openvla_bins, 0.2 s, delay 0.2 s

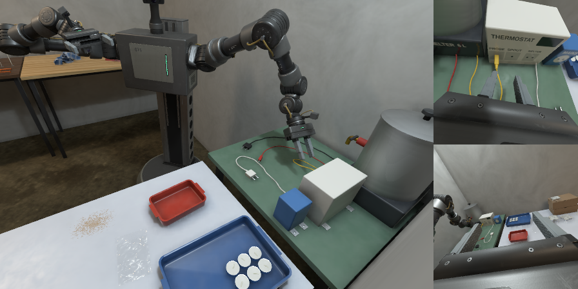R -421 -338 735, 70 50 -51, -71 46 -53, 110. L 349 43 838, 24 96 -16, -93 18 -32, 36. Base. Camera 604, 5 -81 -58

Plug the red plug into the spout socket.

128 128 128 128 128 128 255 101 119 145 127 161 153 83 128 128 128
